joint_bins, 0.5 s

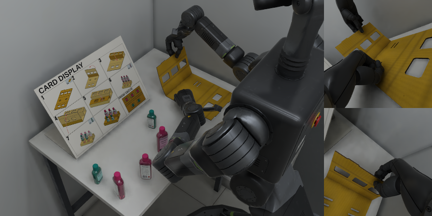R joints 36 20 -1 79 19 -91 -2, 548 -341 123, -22 1 -98, 98 -2 -22, 0, tips 17 45 121, 24 57 124, 7 57 124, -10 43 56, -22 42 51. L joints 34 -5 -84 65 -33 -33 80, 419 -233 -8, 36 -34 -87, -68 54 -49, 0, tips 34 -68 98, 21 -43 63, 6 -41 64, -10 -37 58, -22 -37 55. Torso joints 381. Base. Camera -162 697 1074, 42 -56 -71, -79 -61 0

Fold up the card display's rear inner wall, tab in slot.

104 129 136 154 129 143 130 0 128 128 128 128 128 128 128 127 128 128 128 128 128 128 128 128 128 128 128 128 128 128 0 128 128 128 128 128 128 128 128 128 128 128 128 128 128 128 128 128 128 128
